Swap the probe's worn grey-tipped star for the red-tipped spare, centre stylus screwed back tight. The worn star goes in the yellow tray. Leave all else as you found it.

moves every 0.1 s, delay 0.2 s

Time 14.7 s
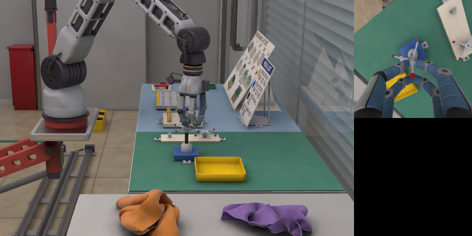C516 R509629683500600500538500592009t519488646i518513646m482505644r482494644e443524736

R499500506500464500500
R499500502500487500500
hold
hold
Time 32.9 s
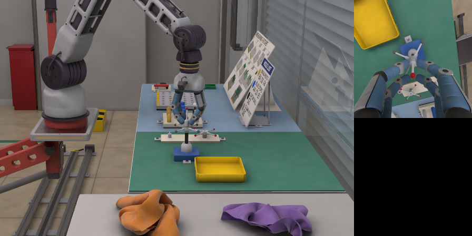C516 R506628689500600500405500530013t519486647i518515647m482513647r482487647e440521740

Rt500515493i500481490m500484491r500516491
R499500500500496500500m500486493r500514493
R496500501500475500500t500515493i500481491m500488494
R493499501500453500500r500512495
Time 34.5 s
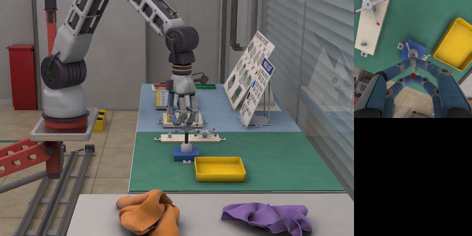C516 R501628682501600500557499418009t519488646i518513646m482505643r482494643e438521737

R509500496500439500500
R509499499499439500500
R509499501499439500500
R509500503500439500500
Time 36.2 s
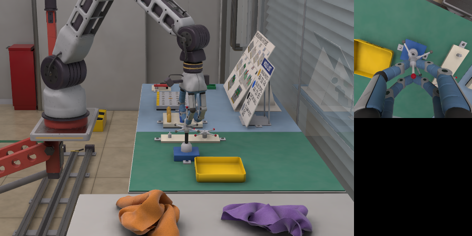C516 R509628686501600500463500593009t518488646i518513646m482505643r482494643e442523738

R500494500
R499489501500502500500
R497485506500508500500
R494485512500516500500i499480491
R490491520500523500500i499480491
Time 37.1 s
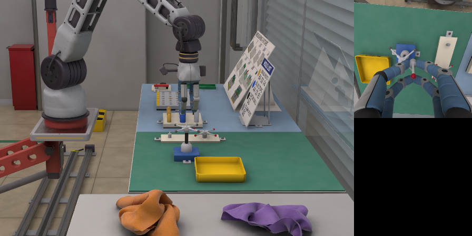C516 R505621694501600499494501600009t518488646i518513646m482505643r482494643e436517745

R490506518501529500500i498480491
R491507516500529500500i498480491
R492507516500529500500i498480491
R492507516501529500500i498480491
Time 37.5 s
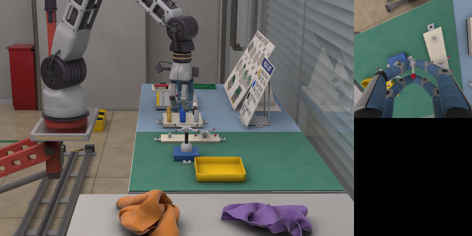C516 R500624703501600500536500593009t518488646i518513646m482505643r482494643e432514749

R491508516501529500500i498480491
R491510516500530500500i498480491
R492511516500530500500i498480491
R492512516500529500500i498480491
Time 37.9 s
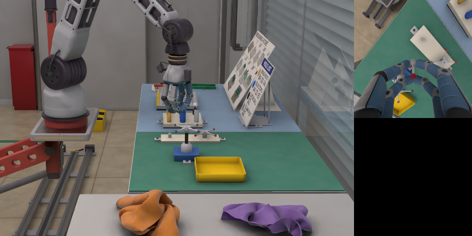C516 R497627710501600500572500570009t518488646i518513646m482505643r482494643e430513753

R491515517500529500500t501513494i498480490
R490520517501529500500i498480490
R491523516501527500500i498480491
R494524511500522500500i498480491
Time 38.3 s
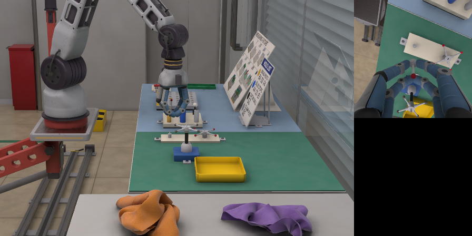C516 R493632717500600499595500532009t518488646i518513646m482505643r482494643e429512755

R497522506500516500500i498480491
R499517502500509500500i498480491
R500511501i498480491
R500505500i498480491
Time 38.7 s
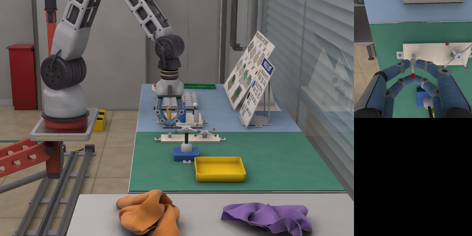C516 R491642722500600500600500500009t519488646i518513646m482505643r482494643e432513754

Ri498480491
Ri498480491
Ri498480491
Ri498480491
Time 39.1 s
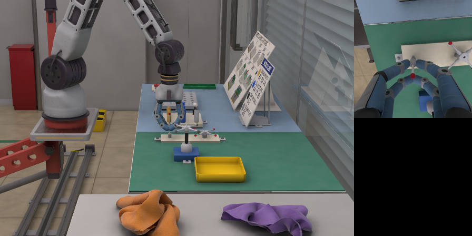C516 R491645722500600500600500497009t519488646i518513646m482505643r482494643e434514753

Ri498480491
Ri498480491
Ri498480491
Ri498480491
Ri498480491
Ri498480491
R500502500i499480491
R501504501t499513495i499480491
R501505501i499480491
R500505500i499480491
R499505500i499480491
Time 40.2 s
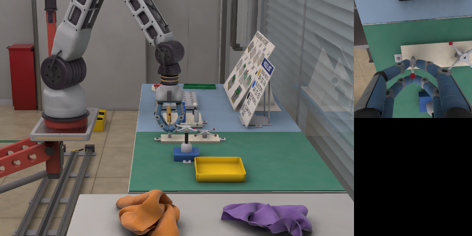C516 R491646722500600500600500497009t519488646i518513646m482505643r482494643e435514753

R500505500t500514494i499480491
R500505500i499480491
R500505500i499480491
R500503500i499480491
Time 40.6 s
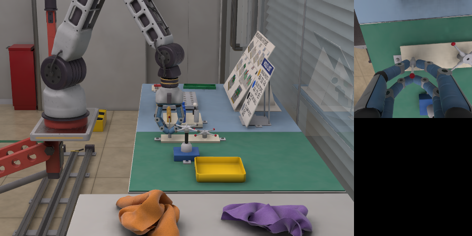C516 R491649722500600500600500497009t519488647i518513646m482505643r482494643e436515752

Ri499480491
Ri499480491
Ri499480491
Rt500510496i499485494m500491496r500509496
Rt500504499i500495498m500497499r500503499
Rt500499500i500501500m500501500r500499500
hold
Rt500499500r500499500
Rt500499500i500501500m500501500
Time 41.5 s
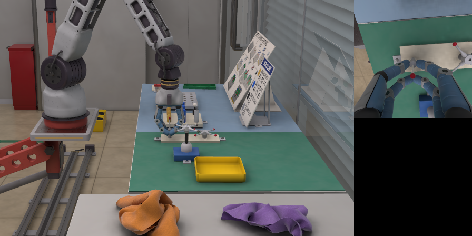C516 R491649722500600500600500497012t519486647i518514646m482507644r482493644e437515752

Rt500497500i500503500m500503500r500497500
Rt500493499i500507500m500508501r500492501
Rt500491499i500510500m500513502r500487502
Ri500507500m500513502r500487502
Rt500496500
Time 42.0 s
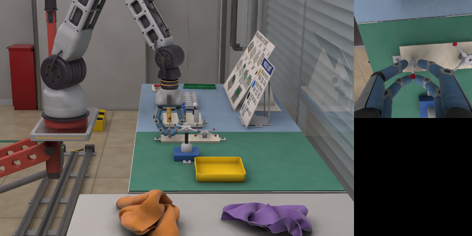C516 R491650722500600500600500497022t519481647i518519646m482512644r482488644e437516752

Rm500506501r500495501
R500498500r500497501
R500492500
R500483500
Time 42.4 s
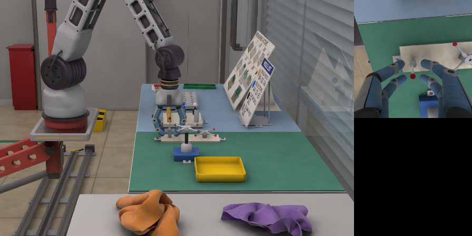C516 R491650722500600500600500497033t519476646i518524646m482523646r482477646e437516752

R500473500
R500466499500501500500
R502464495501506498500
R505467489503514497500
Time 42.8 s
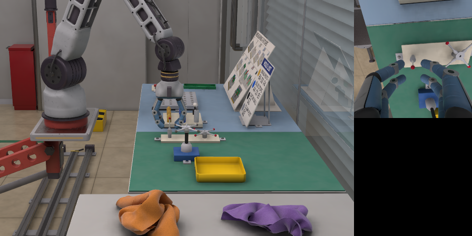C516 R491641722500600499600500497033t519475646i518524646m482524646r482476647e433513754

R509473480506523495500
R512479473507529493500
R512484471508532492500
R511489473508532492500
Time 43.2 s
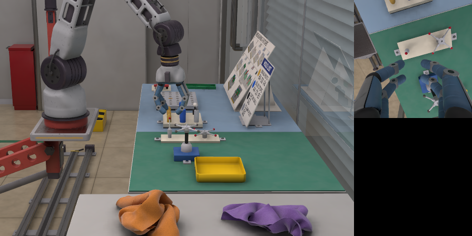C516 R494628716507600504596494472033t519475646i518524646m482524646r482476647e425510756

R511492475508532493500
R511494476508532492500
R511495476508533492500
R511496474507533492500
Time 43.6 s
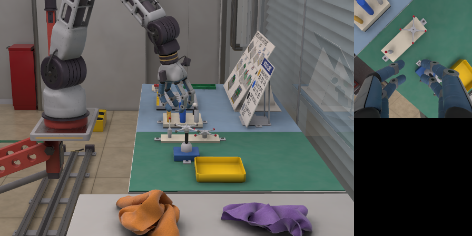C516 R499623705522597509571491430033t519475646i518524646m482524646r482476647e424511751

R512498472507532492500
R513501470507531492500
R513507471507528493500
R511514476505522494500
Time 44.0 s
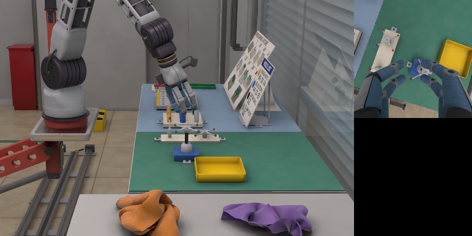C516 R504621693537593505529494405033t519475646i518524646m482524646r482476647e424512746

R506519486503513497500
R502519496501506499500
R500515500
R500509501
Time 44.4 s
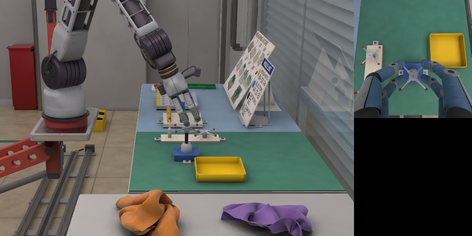C516 R508627684544590501502500400033t519475646i518524646m482524646r482476647e428516740

R500504500
hold
hold
R500500500
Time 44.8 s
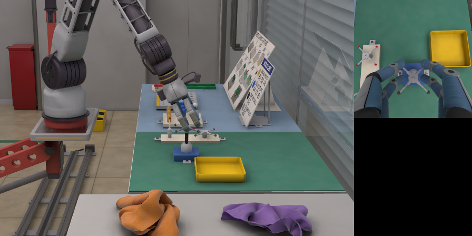C516 R508631685544590500501499400033t519475646i518524646m482524646r482476647e429517739

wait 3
Rm500494500r500507500
hold
Rm500494500r500507500
Rm500493500r500507499
Rm500493500r500508499
hold
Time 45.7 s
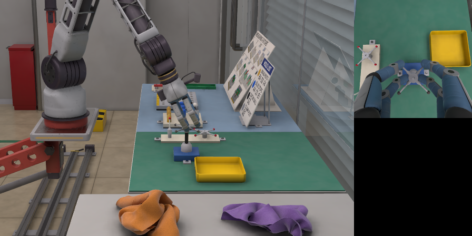C516 R508631685544590500501499400033t519475646i518524646m482519647r482482647e429517739

Rm500492498r500508498
Rm500491498
Rr500508498
Rm500492498
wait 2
R500494500
R500488500
R501481499
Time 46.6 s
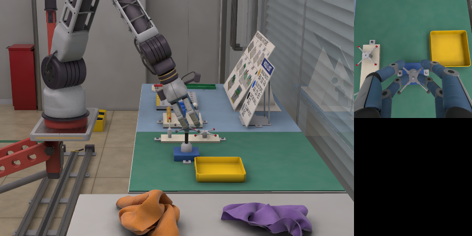C516 R508630685544590500501500400033t519475646i518524646m482517648r482483648e429516739

R503478497500500499500
R509480487
R517488475500501499500
R525501464500503498500
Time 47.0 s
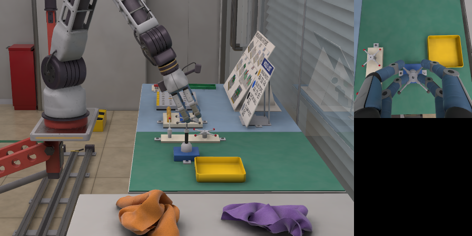C516 R509622684545589500501499400033t519475646i518524646m482517648r482483648e427515741

R528511459500503497500
R529520459500503496500
R528524461500503496500
R526529464500503497500
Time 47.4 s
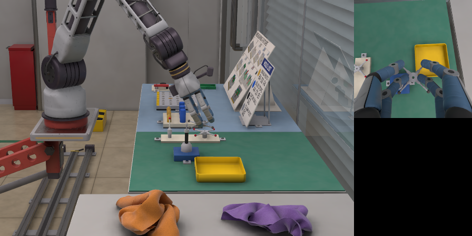C516 R519624668547588499498500400033t519475646i518524646m482517648r482483648e433521732

R523531468500503497500
R516529477499502497500
R510526485499502498500
R505519493
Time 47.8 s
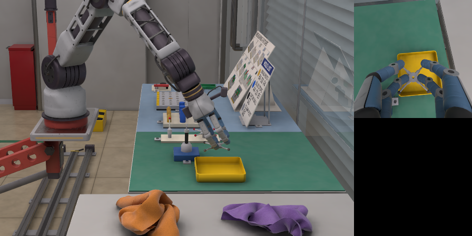C516 R529636653551586497494500400033t519475646i518524646m482517648r482483648e443534719

R502513498
R500505500
R500502500
hold
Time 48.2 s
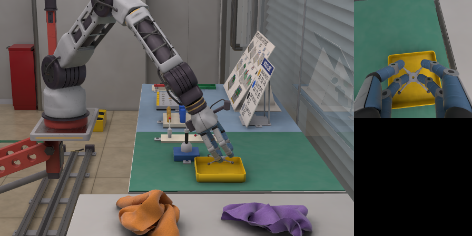C516 R531643650552586496493500400033t519475646i518524646m482517648r482483648e446540714

hold
R500506500
R500512500
R500515501
R500514500
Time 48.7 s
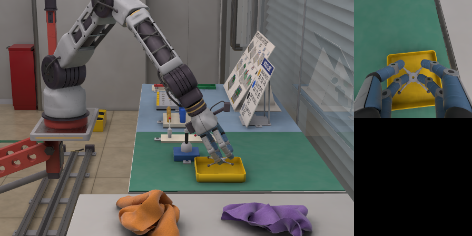C516 R531645650552586496493500400033t519475646i518524646m482517648r482483648e447541714

R500512500
R499509500
hold
R500502500
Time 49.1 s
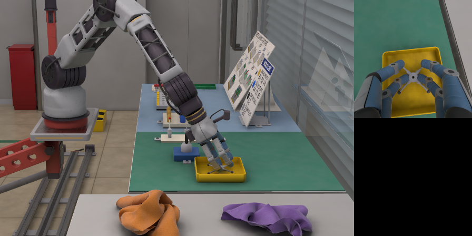C516 R531650650552585496493500400033t519475646i518524646m482517648r482483648e448544712

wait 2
Rm500494498r500506498
Rm500498499r500502499
Rm500501500r500499500
Rt500499500i500501500
Rt500498500i500502500m500501500r500499500
Rt500498500m500501500r500499500
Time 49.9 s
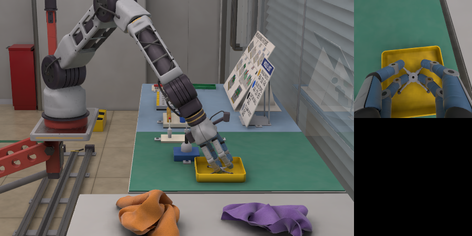C516 R531651650552585496493500400033t519475646i518524646m482518648r482482648e448544712

Rt500496500i500504500m500505499r500495499
Rm500507499r500493499
Rt500499500i500502500m500508499r500492499
Ri500499500m500505499
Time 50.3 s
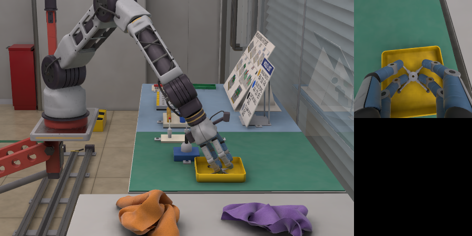C516 R531651650552585496493500400040t519472646i518527647m482521648r482480648e448544712

R500499500t500502500i500498500
R500491500t500502500r500499500
R500482501
R500477503
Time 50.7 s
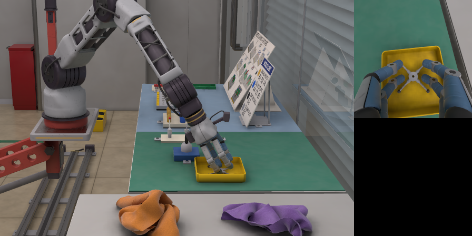C516 R531651650552586496493500400039t519472646i518527647m482526646r482473647e448544712

R499477509
R497480524500499501500
R496483539
R495488549500498502500
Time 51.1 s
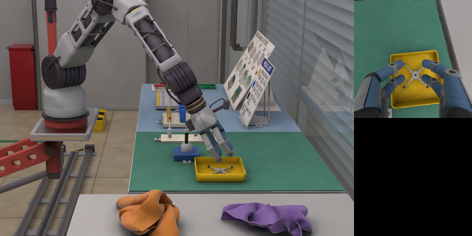C516 R530641653552586496493500400038t519473646i518527647m482527646r482473647e446539715

R495492553500498503500
R495495555500498503500
R495497555500498503500
R494499555501498504500
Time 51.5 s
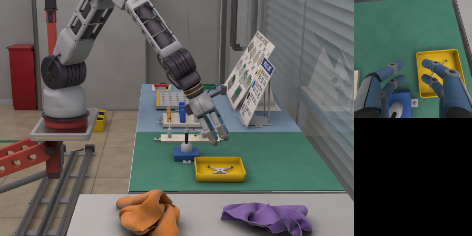C516 R529637674549587497495499400038t519473646i518527647m482527646r482473647e443529727

R494500555501497504500
R494502555500497503500
R495504555500498503500
R495506554500498503500
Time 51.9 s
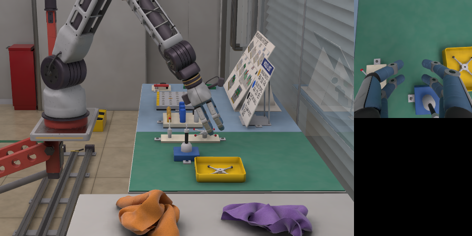C516 R527637701545589499499499400038t519473646i518527647m482527646r482473647e440520743

R495508551
R496512542501499502500
R497515532
R498518519
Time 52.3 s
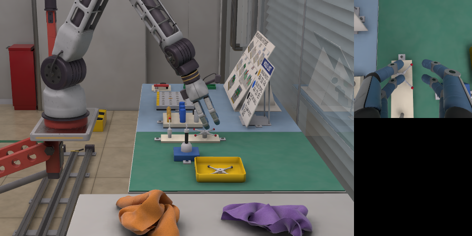C516 R525640720542591499501499400038t519473646i518527647m482527646r482473647e439517751

R499518507500499500500
R500515501
R500510500
R500505500
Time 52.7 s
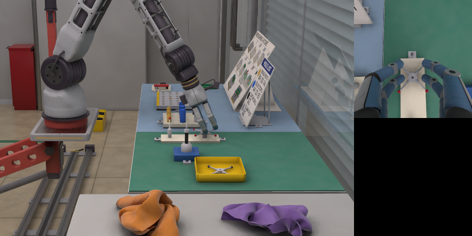C516 R525647727541591500502499400038t519473646i518527647m482527646r482473647e443518753

hold
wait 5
Rm500494502r500506502
Rm500492501r500509500
Rm500491500r500510499
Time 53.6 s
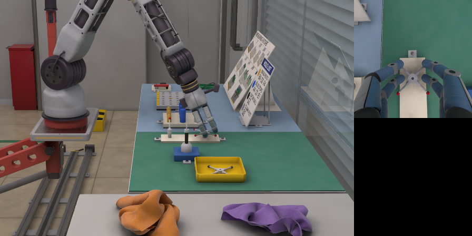C516 R525649727541591500502499400038t519473646i518527647m482527646r482473647e445519752

Rm500489498r500512498
Rm500489498r500511498
Rm500489498r500511498
Rm500488497r500512497
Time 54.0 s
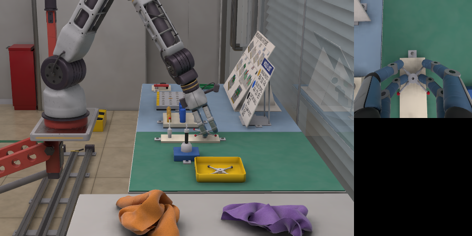C516 R525649727541591500502499400038t519473646i518527647m482518647r482482647e445519752

hold
hold
R500495500
R500489499
R499482495
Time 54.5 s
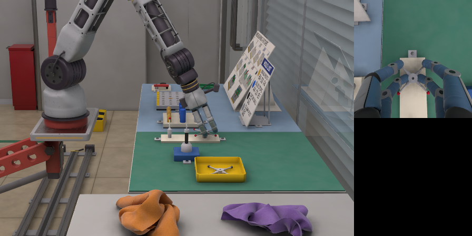C516 R525649727541591500502499400038t519473646i518527647m482516648r482483648e444519752

R496477489
R492472478
R489469468
R486471461
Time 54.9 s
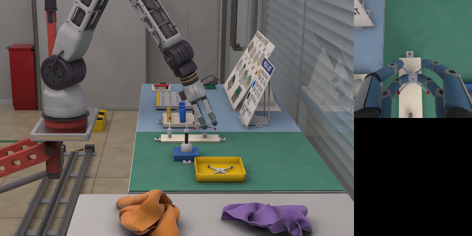C516 R523640724541591500502499400038t519473646i518527647m482516648r482483648e440517753

R484473458
R484476456
R484478455
R484484456
